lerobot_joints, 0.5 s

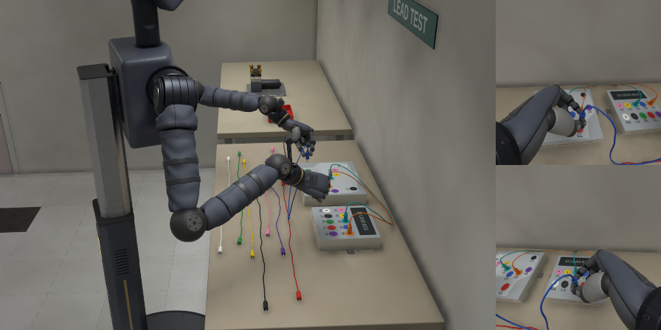R joints -10 30 -5 122 20 -55 65, 487 -231 170, 31 54 -78, 87 -50 1, 2, tips 14 34 125, 16 58 126, 7 44 67, -10 42 59, -21 41 54. L joints 42 35 -60 92 52 -38 53, 578 41 172, -7 -62 -78, -99 12 0, 1, tips 14 -36 125, 16 -59 125, 7 -44 66, -10 -42 59, -21 -40 54. Torso joints 830. Base. Camera -218 -1632 1008, 29 85 -43, 94 -34 -2
{"right_j1.pos": -9.6, "right_j2.pos": 30.4, "right_j3.pos": -5.3, "right_j4.pos": 121.9, "right_j5.pos": 19.8, "right_j6.pos": -54.8, "right_j7.pos": 65.4, "right_grip.pos": 2, "right_thumb_x.pos": 13.5, "right_thumb_y.pos": 34.2, "right_thumb_z.pos": 124.5, "right_index_x.pos": 16.3, "right_index_y.pos": 57.8, "right_index_z.pos": 125.7, "right_middle_x.pos": 6.8, "right_middle_y.pos": 44.2, "right_middle_z.pos": 66.9, "right_ring_x.pos": -9.8, "right_ring_y.pos": 41.8, "right_ring_z.pos": 59.4, "right_little_x.pos": -21.5, "right_little_y.pos": 40.7, "right_little_z.pos": 53.8, "left_j1.pos": 42.0, "left_j2.pos": 35.1, "left_j3.pos": -59.7, "left_j4.pos": 91.9, "left_j5.pos": 52.4, "left_j6.pos": -37.7, "left_j7.pos": 53.3, "left_grip.pos": 1, "left_thumb_x.pos": 14.1, "left_thumb_y.pos": -35.5, "left_thumb_z.pos": 124.6, "left_index_x.pos": 16.2, "left_index_y.pos": -59.0, "left_index_z.pos": 125.5, "left_middle_x.pos": 6.9, "left_middle_y.pos": -43.7, "left_middle_z.pos": 66.2, "left_ring_x.pos": -10.0, "left_ring_y.pos": -41.8, "left_ring_z.pos": 59.2, "left_little_x.pos": -21.2, "left_little_y.pos": -40.1, "left_little_z.pos": 53.7, "t1.pos": 830.4, "forward.pos": 0.0, "left.pos": 0.0, "turn_left.pos": 0.0}

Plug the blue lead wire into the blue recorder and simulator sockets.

{"right_j1.pos": -7.2, "right_j2.pos": 22.2, "right_j3.pos": -4.5, "right_j4.pos": 121.0, "right_j5.pos": 8.0, "right_j6.pos": -60.6, "right_j7.pos": 71.6, "right_grip.pos": 1, "right_thumb_x.pos": 14.4, "right_thumb_y.pos": 40.1, "right_thumb_z.pos": 122.8, "right_index_x.pos": 16.7, "right_index_y.pos": 52.9, "right_index_z.pos": 124.4, "right_middle_x.pos": 6.8, "right_middle_y.pos": 44.4, "right_middle_z.pos": 66.7, "right_ring_x.pos": -9.9, "right_ring_y.pos": 41.8, "right_ring_z.pos": 59.3, "right_little_x.pos": -21.1, "right_little_y.pos": 41.1, "right_little_z.pos": 53.4, "left_j1.pos": 40.3, "left_j2.pos": 32.8, "left_j3.pos": -57.1, "left_j4.pos": 91.3, "left_j5.pos": 44.4, "left_j6.pos": -39.4, "left_j7.pos": 60.9, "left_grip.pos": 0, "left_thumb_x.pos": 15.4, "left_thumb_y.pos": -41.1, "left_thumb_z.pos": 122.7, "left_index_x.pos": 16.9, "left_index_y.pos": -53.3, "left_index_z.pos": 123.5, "left_middle_x.pos": 6.8, "left_middle_y.pos": -44.2, "left_middle_z.pos": 65.8, "left_ring_x.pos": -10.2, "left_ring_y.pos": -41.9, "left_ring_z.pos": 58.6, "left_little_x.pos": -20.9, "left_little_y.pos": -40.5, "left_little_z.pos": 53.4, "t1.pos": 830.4, "forward.pos": 0.0, "left.pos": 0.0, "turn_left.pos": 0.0}
